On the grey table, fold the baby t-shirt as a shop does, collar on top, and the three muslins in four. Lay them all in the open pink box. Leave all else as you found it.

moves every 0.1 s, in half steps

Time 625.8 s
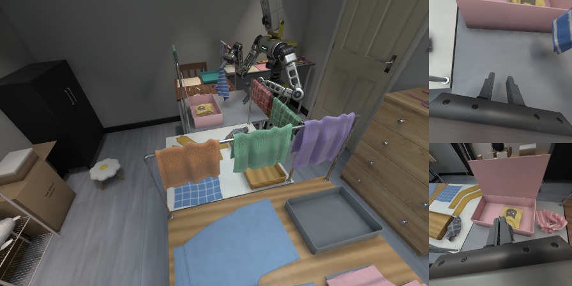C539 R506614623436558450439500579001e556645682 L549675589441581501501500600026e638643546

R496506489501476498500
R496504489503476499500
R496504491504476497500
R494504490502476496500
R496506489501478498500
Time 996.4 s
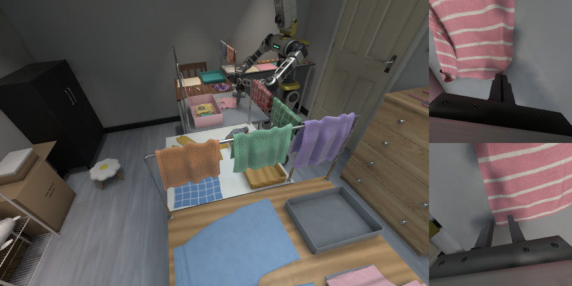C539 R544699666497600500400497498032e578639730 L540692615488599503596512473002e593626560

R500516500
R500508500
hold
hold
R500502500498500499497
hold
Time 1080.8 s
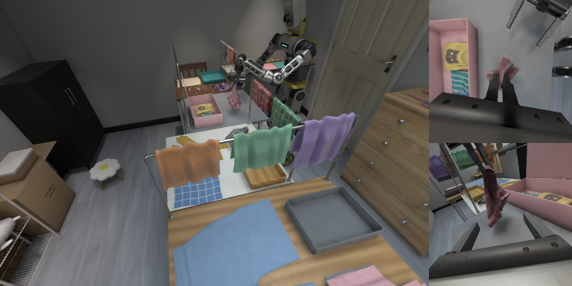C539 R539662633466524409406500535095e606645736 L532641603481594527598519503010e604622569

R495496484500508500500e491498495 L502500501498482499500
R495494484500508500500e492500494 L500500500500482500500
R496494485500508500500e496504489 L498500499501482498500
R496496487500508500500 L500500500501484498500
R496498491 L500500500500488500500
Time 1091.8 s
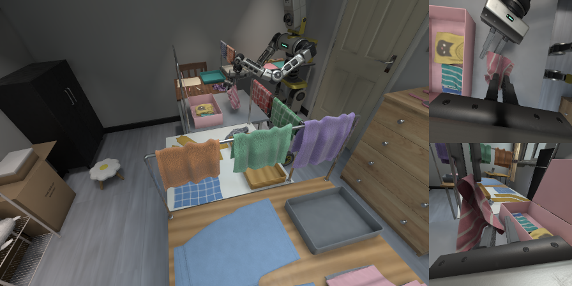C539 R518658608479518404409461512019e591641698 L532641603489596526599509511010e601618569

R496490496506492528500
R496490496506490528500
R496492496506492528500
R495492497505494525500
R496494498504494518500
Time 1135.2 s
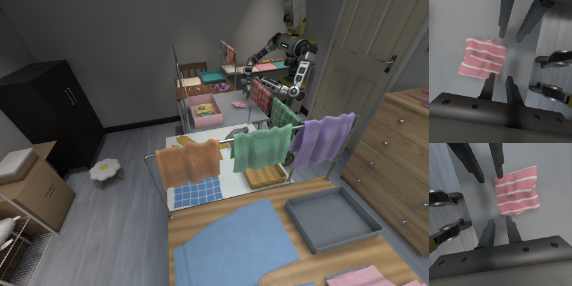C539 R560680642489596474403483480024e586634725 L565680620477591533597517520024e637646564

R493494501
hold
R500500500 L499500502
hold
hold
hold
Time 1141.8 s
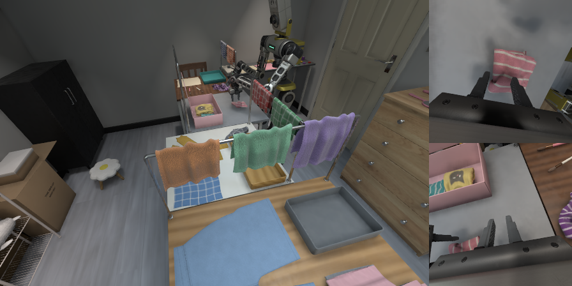C539 R518665661437577487480500598024e603659705 L536685623505599515596491527046e592643574

L500520500
L501522503500498500500
L501524503500498500500
L502524501500498500500
L502524501498496499500
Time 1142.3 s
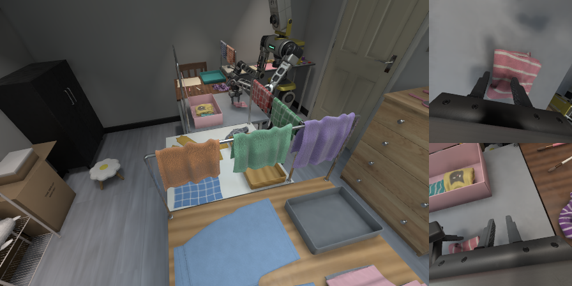C539 R518665661437577487480500598024e603659705 L537692623505599515595491529046e593644575

L501524503
L501524503499498502500
L501524503499498502500
L500522500
L499514502500498500500
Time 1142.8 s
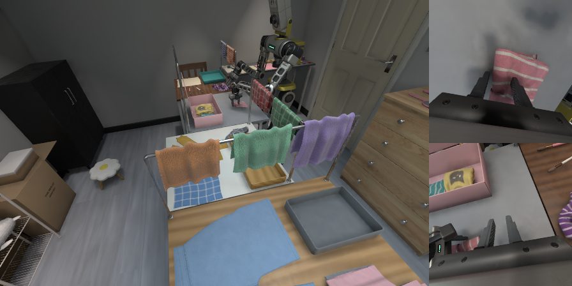C539 R518665661437577487480500598024e603659705 L537698624504599514595492531046e595645576

L500510500
hold
L500502500
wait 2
L502500501500500500497
L505500503
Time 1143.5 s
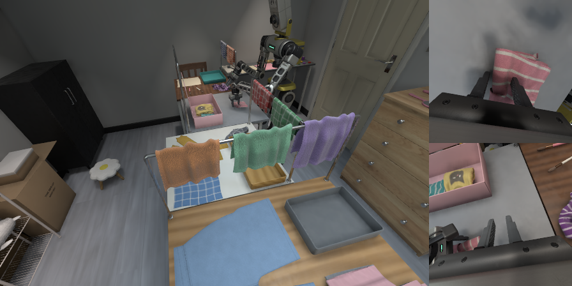C539 R518665661437577487480500598024e603659705 L537699624504599514594492532045e595646576

hold
L504500502500500500497
L506500501
L506502501500500500497
L505502503
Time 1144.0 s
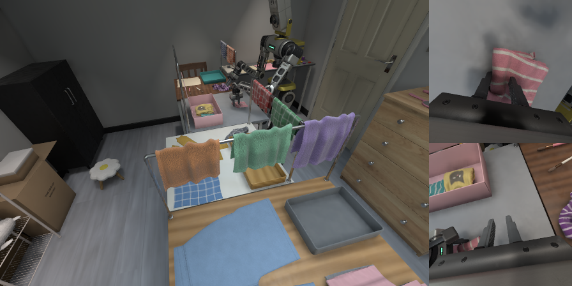C539 R518665661437577487480500598024e603659705 L538699624504599514594492532037e596646576

L504500502500500500497
L505500503
L505500503500500500497
L506502501
L504502500500500500497
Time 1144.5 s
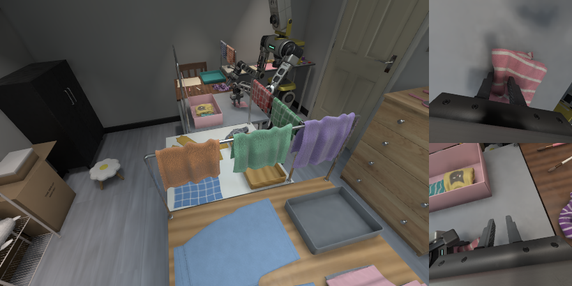C539 R518665661437577487480500598024e603659705 L540699625504599514594492532031e597647576

L504502502
L506502501500500500497
hold
L500502500500500500497
hold
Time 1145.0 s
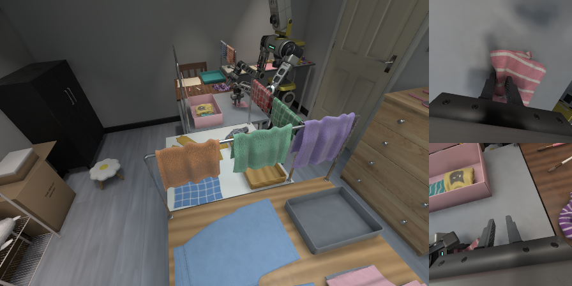C539 R518665661437577487480500598024e603659705 L541699625504599515594492532023e597647576

L500500500500500500497
hold
L500502500500500500497
hold
L498502499500500500497
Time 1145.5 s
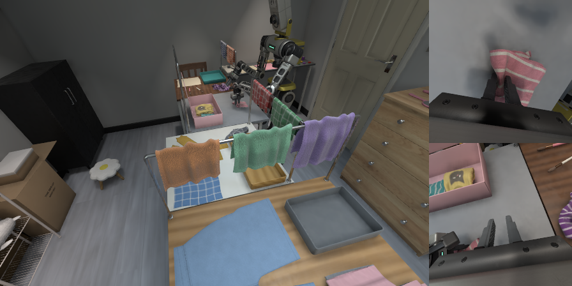C539 R518665661437577487480500598024e603659705 L541699625504599515594491532017e597647576

hold
L500502500500500500497
hold
L500502500500500500496
hold
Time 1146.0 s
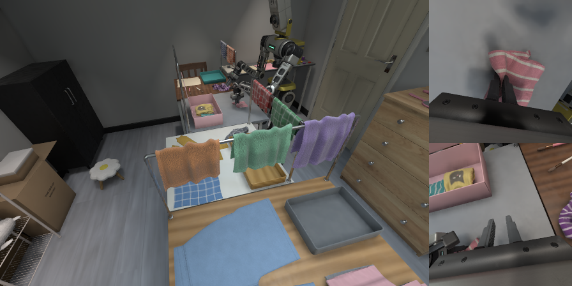C539 R518665661437577487480500598024e603659705 L540699625504599515594491532007e597647576

L500502500500500500497
hold
hold
hold
L502500501500500500497
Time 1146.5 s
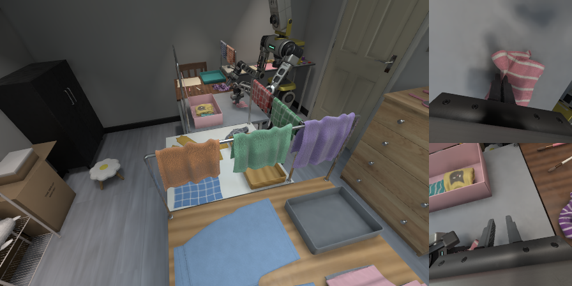C539 R518665661437577487480500598024e603659705 L540699625504599515594491532003e597647576

L502496501
L503490499499500502500
L504484500500500504504
L504480500500500504500
L504474500500500504500
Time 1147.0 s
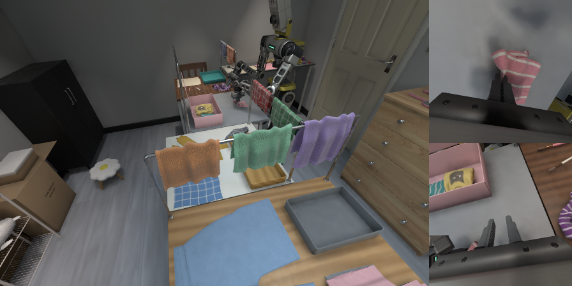C539 R518665661437577487480500598024e603659705 L542695625501599514595494532003e598647574

L504472500500500504500
L505472498499500506500
L504470497499498506500
L504470497499498506500
L504470497498496508500
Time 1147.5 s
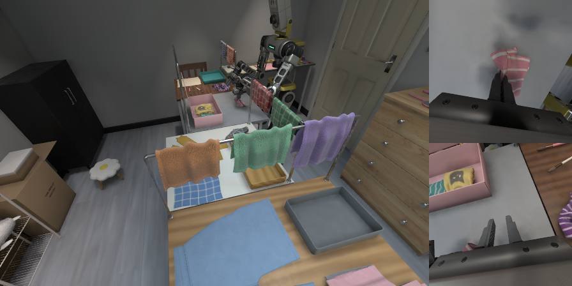C539 R518665661437577487480500598024e603659705 L543686625495599514594500533003e599647572

L502470496498496508500
L503472495498496508500
L501472494498494508500
L501472494500494509500
L498472495501492507500
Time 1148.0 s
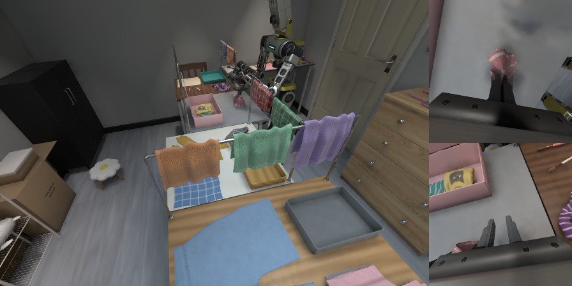C539 R518665661437577487480500598024e603659705 L543678623486598512592508538003e600647569

L496474494499490506500
L493474492499490506500
L492476489501488507500
L491478491501488507500
L493482492501488507500
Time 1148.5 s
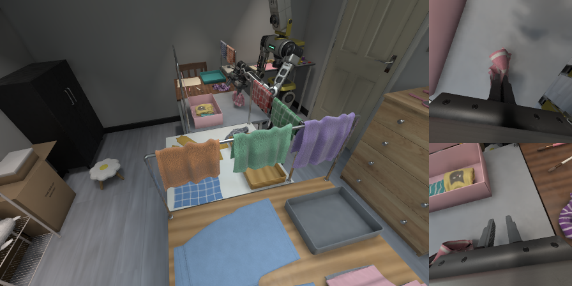C539 R518665661437577487480500598024e603659705 L541672621479597510587514548003e600646569

L492484494502490505500
L494492495501494503500
L496494498499496502500
L498496499
hold
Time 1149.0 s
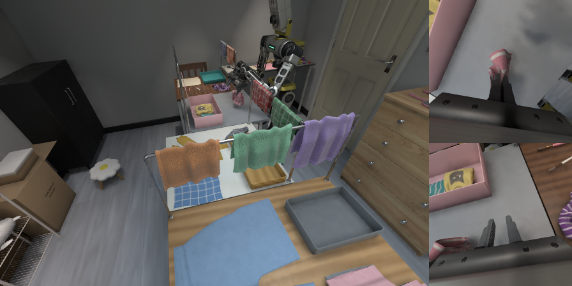C539 R518665661437577487480500598024e603659705 L540670620476597509584516552003e600646568

hold
hold
hold
hold
hold
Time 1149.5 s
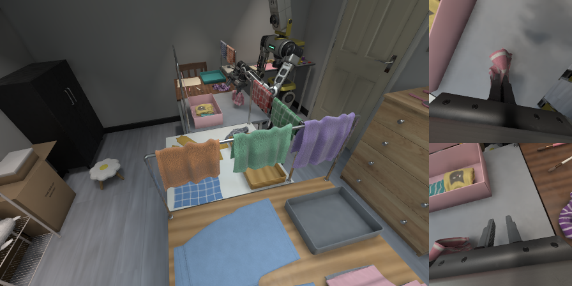C539 R518665661437577487480500598024e603659705 L540670620476597509584516552003e600646568

hold
hold
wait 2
L499498497501498503500
L496494496501494503500
L496490496503492504500
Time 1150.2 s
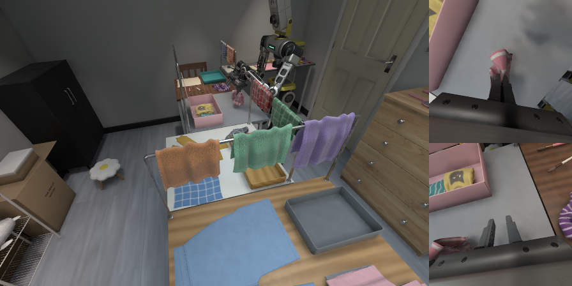C539 R518665661437577487480500598024e603659705 L540669619475596509583517554003e600646568

L494486495502490505500
L492486489502488505500
L488482487503486508500
L487478487504484509500
L485476486504482509500
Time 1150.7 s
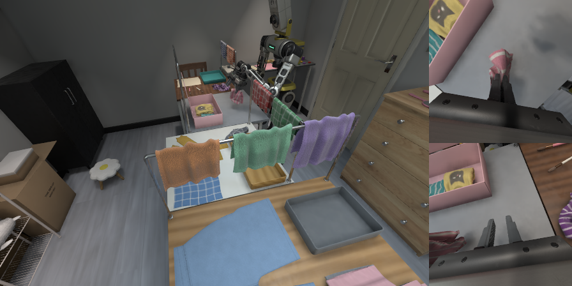C539 R518665661437577487480500598024e603659705 L537664617467594509575520564003e601646567

L484476483504480509500
L480474481504478509500
L480476481505476507500
L480476483506476505500
L480476483506478505500
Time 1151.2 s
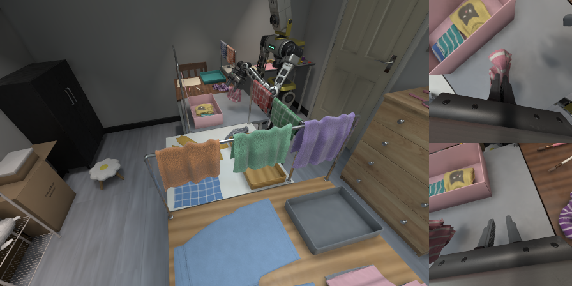C539 R518665661437577487480500598024e603659705 L532658612459591506558521579003e600646568

L479476480506478505500
L477478479507478504500
L477478479508476502500
L476478481510476503500
L476478481509476505500
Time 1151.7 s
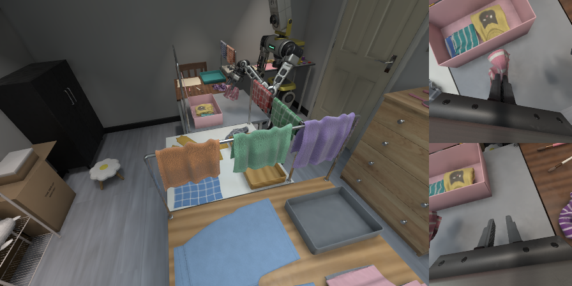C539 R518665661437577487480500598024e603659705 L526651606455589503538516591003e597645570

L475480478507476504500
L473480478507478504500
L472480479508478502500
L471482478508476502500
L471484478505476503500
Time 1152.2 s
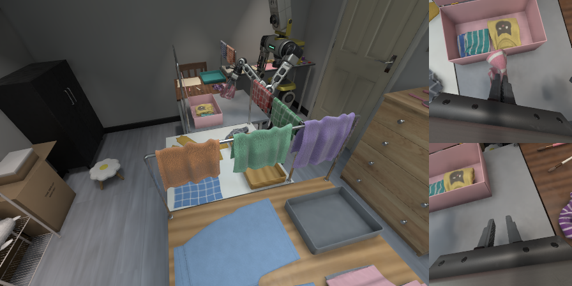C539 R518665661437577487480500598024e603659705 L518646600453588499517510598003e593643572

L468486479504478502500
L466488478504480500500
L464488477504480496500
L461488476505480494500
L457490474505480491500
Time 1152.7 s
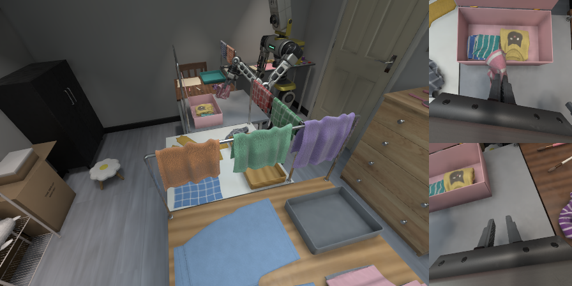C539 R518665661437577487480500598024e603659705 L509642594456590494497505600003e585638574

L455492475505482489500
L455494477506484488500
L457498478505488487500
L459498479503490486500
L462500483503492486500
